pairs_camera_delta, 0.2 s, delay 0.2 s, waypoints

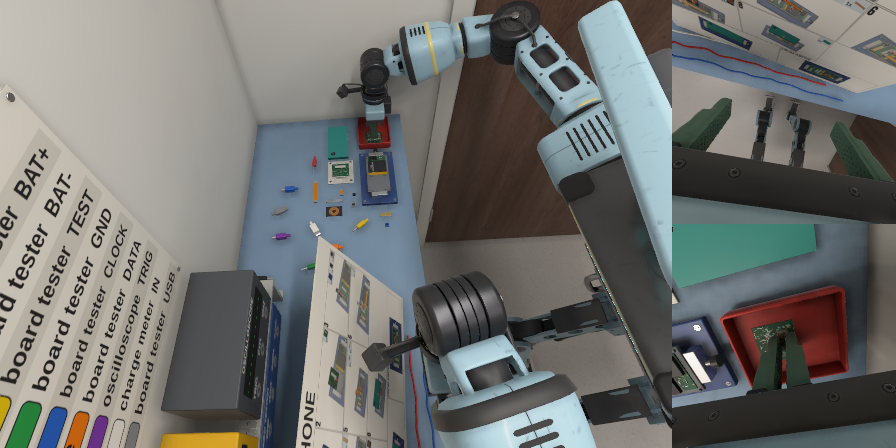R 109 -265 1093, 8 54 84, 0 -84 54, 7. L 138 201 549, 9 54 83, -5 -83 55, 110. Base. Camera 796, -9 -54 -83

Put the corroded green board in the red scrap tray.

R: position x=+0 y=+0 z=+0 rotation rx=-0.2 ry=+0.0 rz=-0.5 grip=+9 | L: position x=+0 y=+0 z=+0 | base forward=+0 left=+0 turn_left=+0.0
